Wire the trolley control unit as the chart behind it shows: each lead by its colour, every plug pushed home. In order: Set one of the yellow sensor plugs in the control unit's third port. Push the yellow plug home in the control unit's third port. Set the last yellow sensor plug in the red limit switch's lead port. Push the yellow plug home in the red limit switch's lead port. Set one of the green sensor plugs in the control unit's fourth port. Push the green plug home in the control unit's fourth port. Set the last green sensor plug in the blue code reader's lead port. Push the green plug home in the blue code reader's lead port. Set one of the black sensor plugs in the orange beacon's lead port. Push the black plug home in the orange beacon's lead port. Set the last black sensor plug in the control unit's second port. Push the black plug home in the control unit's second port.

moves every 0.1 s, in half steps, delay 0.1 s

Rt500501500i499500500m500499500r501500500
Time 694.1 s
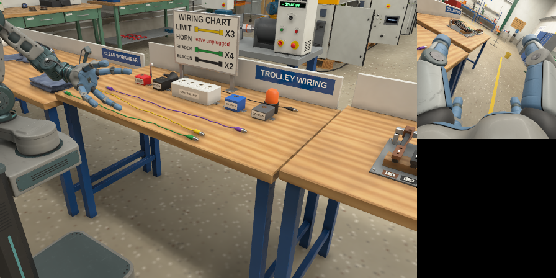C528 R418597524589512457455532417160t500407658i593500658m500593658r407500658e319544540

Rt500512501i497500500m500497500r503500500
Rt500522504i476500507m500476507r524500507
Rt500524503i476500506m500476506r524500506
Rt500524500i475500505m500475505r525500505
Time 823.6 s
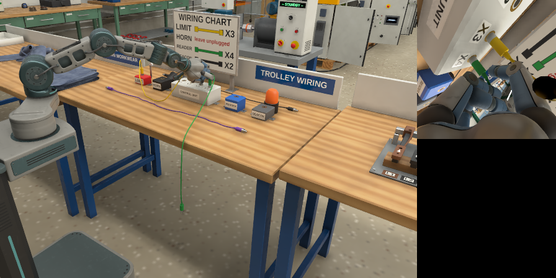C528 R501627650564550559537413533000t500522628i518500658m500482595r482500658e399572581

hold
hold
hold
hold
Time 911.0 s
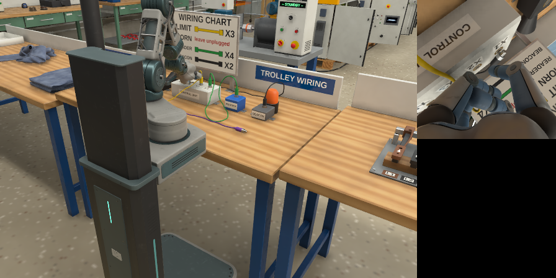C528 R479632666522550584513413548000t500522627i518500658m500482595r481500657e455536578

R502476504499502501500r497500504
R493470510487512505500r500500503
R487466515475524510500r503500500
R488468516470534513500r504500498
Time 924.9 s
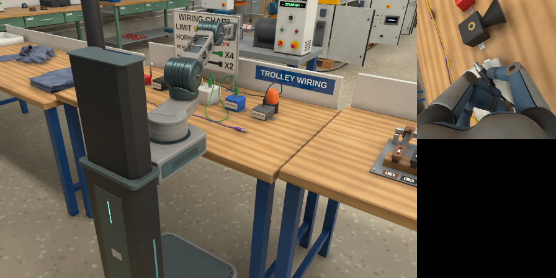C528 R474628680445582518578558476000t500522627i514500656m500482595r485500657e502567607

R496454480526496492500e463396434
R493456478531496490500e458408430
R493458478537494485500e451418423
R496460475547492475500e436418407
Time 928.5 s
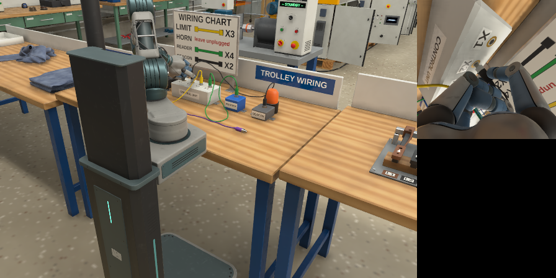C528 R478630666562556555546417531000t500522627i514500656m500482595r485500657e436541588

hold
hold
hold
R500504500
R500508500
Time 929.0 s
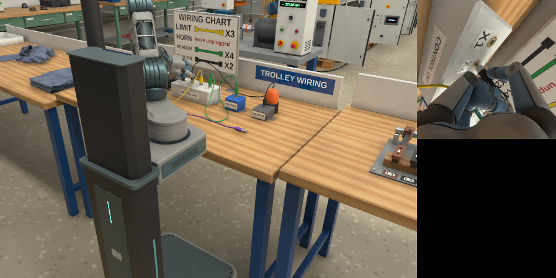C528 R478630666562556555546417531000t500522627i514500656m500482595r485500657e436541588

R500510500
R500512500
R500512500
R500514500
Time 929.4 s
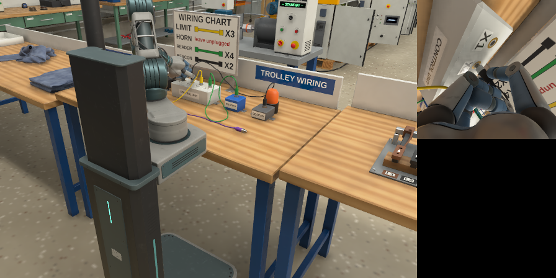C528 R478631666562555555546417531000t500522627i514500655m500482595r485500656e436542589

hold
hold
hold
Ri509500500r490500500
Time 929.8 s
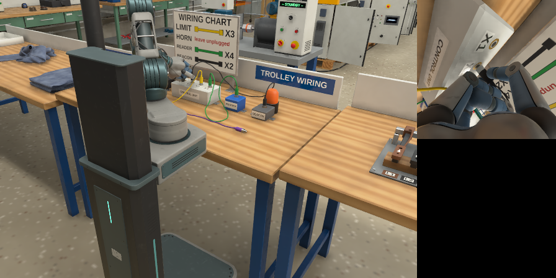C528 R478631666562555555546417531000t500522627i514500655m500482595r485500656e436542589

Ri509500499r491500499
Ri509500499r491500499
Ri508500501r494500501
Ri502500503r499500502
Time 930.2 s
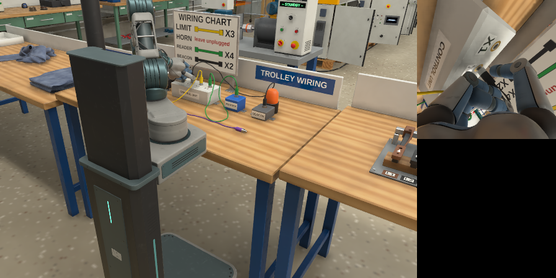C528 R478632666562556555546417532000t500522627i522500654m500482595r477500655e436542590

Rr502500502
Ri498500502
hold
hold
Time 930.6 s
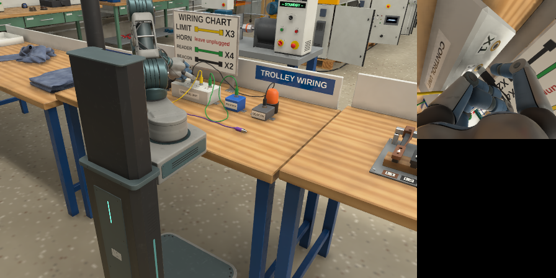C528 R478632666562556555546417532000t500522627i523500657m500482595r478500657e436542590

R503492500500498497500
R503484500501498493500
R503478500501496490500
R501474501501494487500
R501476501499496489500
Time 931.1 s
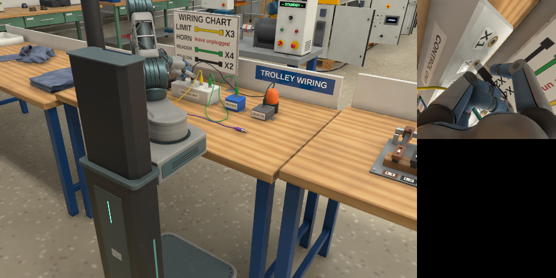C528 R479629666563553556542415532000t500522627i522500657m500482595r478500657e435542589

R500484500500498494500
hold
hold
hold
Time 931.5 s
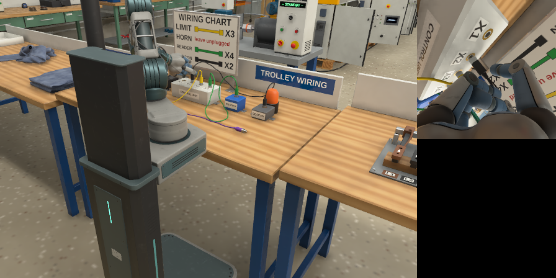C528 R479625667565550558537413533000t500522627i522500657m500482595r478500657e435541588

Ri490500500r510500500
hold
Ri490500500r510500500
Ri493500500r506500500
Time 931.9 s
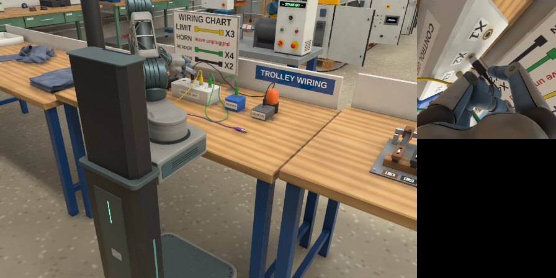C528 R479626667565550558537413533000t500522627i515500658m500482595r486500658e435541588

Ri496500500
Ri496500500r505500500
Ri494500498r507500498
Ri492500497r509500497
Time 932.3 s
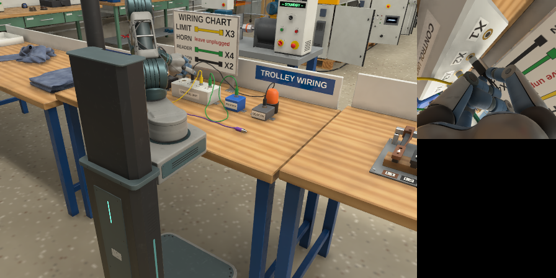C528 R479625667565550558537413533000t500522627i512500659m500482595r488500659e435541588

Ri490500495r510500495
Ri489500494r511500494
Ri488500493r511500493
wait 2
R501504499
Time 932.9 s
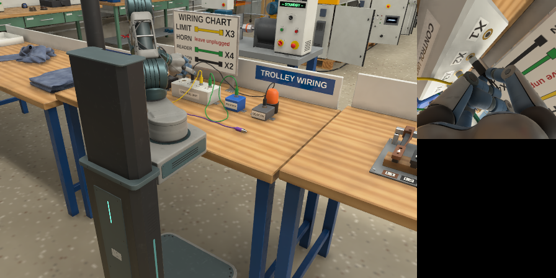C528 R479625667565550558537413533000t500522627i511500658m500482595r489500658e435541588

R501508499
R501514499
R500520500
R499526499i499500499r502500499
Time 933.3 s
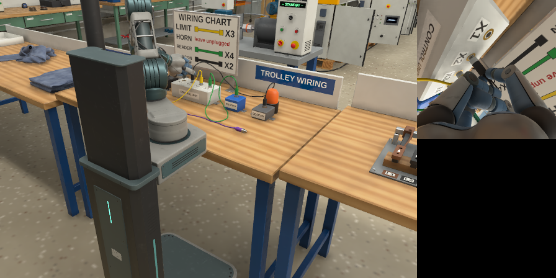C528 R479626666565549558537413532000t500522627i511500658m500482595r489500658e435542588

R499530499i498500499r504500499
R499534499i496500498r505500498
R501530501i494500498r507500498
Ri492500498r508500497
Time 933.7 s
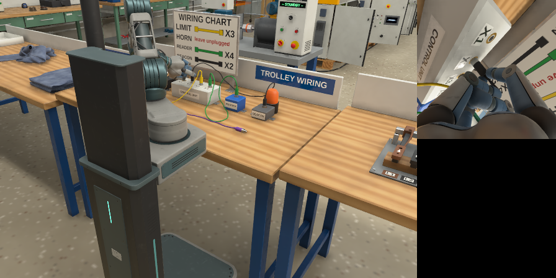C528 R479628666565548559536412531000t500522627i512500658m500482595r489500658e434543590

Ri490500497r510500496
hold
hold
R501520501
R503512503
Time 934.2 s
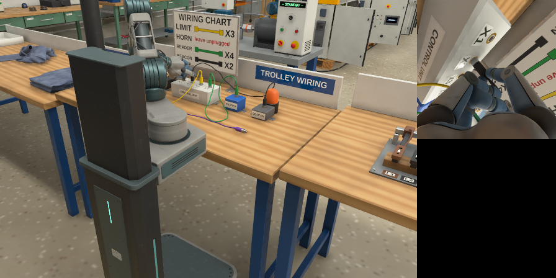C528 R478628666565547559536412531000t500522627i511500659m500482595r489500659e433543590

R503504503
R504498501
R504494501i498500498r503500498
R504492501i498500497r504500497
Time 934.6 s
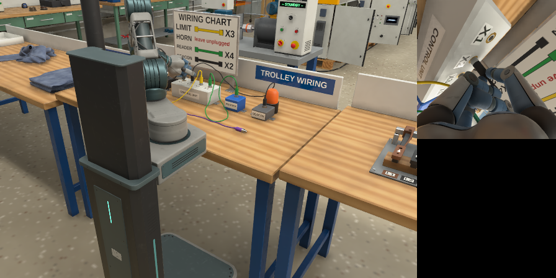C528 R478627666565550558537413533000t500522627i511500659m500482595r489500659e434542589

Ri499500497r506500495
Ri497500496r507500495
Ri493500495r508500495
Ri490500495
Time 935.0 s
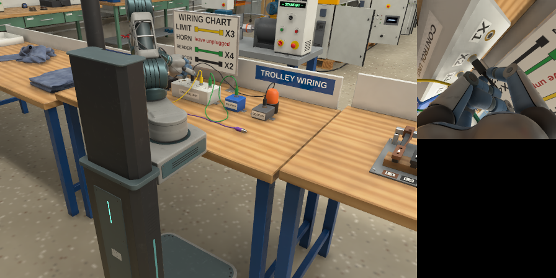C528 R479627666565550558537413533000t500522627i513500657m500482595r490500657e435542588

hold
hold
R499498499
R499496499
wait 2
Ri509500500r492500500
R499498499r490500500
Ri510500500
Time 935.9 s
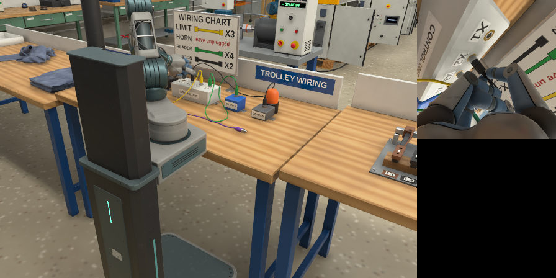C528 R479626666565550558537413533000t500522627i514500657m500482595r487500656e435541588

Ri505500500
Ri500500501r500500501
Ri497500501
hold
